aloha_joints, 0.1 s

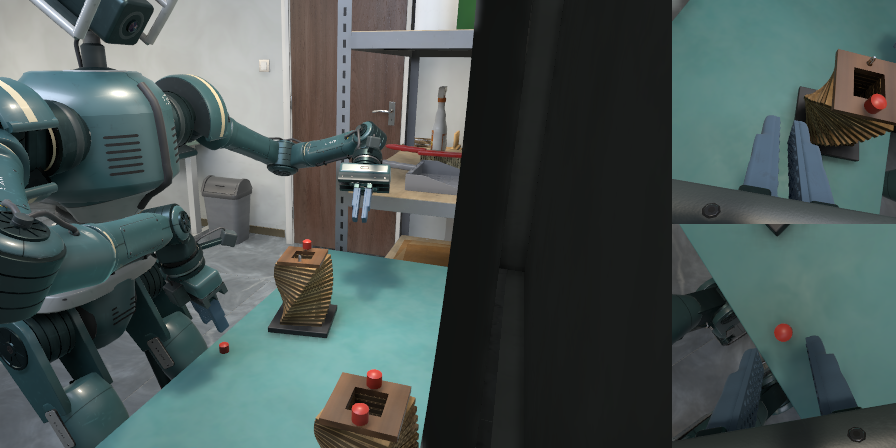R joints 76 37 -110 138 -132 64 40, 263 -42 855, 12 34 -93, 94 -35 -1, 34. L joints 29 60 -19 105 -74 80 -54, 441 248 986, 13 -72 -68, -98 -17 0, 9. Torso joints 400. Base. Camera 720 -672 1281, -32 89 -31, 94 34 1
[0.500, 1.054, -0.339, 1.827, -1.299, 1.393, -0.942, 0.08, 1.330, 0.648, -1.912, 2.413, -2.302, 1.109, 0.703, 0.31, 0.400, 0.000, 0.000, 0.000]

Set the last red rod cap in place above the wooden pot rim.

[0.500, 1.054, -0.339, 1.827, -1.300, 1.393, -0.943, 0.08, 1.290, 0.708, -1.956, 2.426, -2.389, 1.074, 0.671, 0.31, 0.400, 0.000, 0.000, 0.000]
